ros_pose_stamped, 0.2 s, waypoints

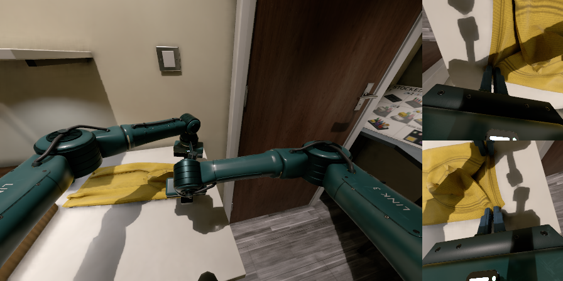R 443 79 17, 47 17 -87, 16 -98 -10, 7. L 580 86 16, 6 11 -99, -3 99 10, 6. Base. Head -1 31. Camera 118 -2 428, 85 -2 -52, -2 -100 0
right_pose: {position: {x: 0.4431, y: 0.0794, z: 0.0174}, orientation: {x: -0.964, y: -0.063, z: -0.248, w: 0.070}}
right_gripper: {position: 0.0069}
left_pose: {position: {x: 0.5796, y: 0.0863, z: 0.0159}, orientation: {x: -0.011, y: 0.998, z: 0.053, w: 0.031}}
left_gripper: {position: 0.0063}
base: {forward: 0.0000, left: 0.0000, turn_left: 0.000}
head: {pan: -0.020, tilt: 0.548}

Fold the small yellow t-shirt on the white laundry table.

right_pose: {position: {x: 0.4432, y: 0.0798, z: 0.0125}, orientation: {x: -0.965, y: -0.064, z: -0.243, w: 0.068}}
right_gripper: {position: 0.0074}
left_pose: {position: {x: 0.5797, y: 0.0881, z: 0.0099}, orientation: {x: -0.012, y: 0.998, z: 0.054, w: 0.029}}
left_gripper: {position: 0.0074}
base: {forward: 0.0000, left: 0.0001, turn_left: 0.000}
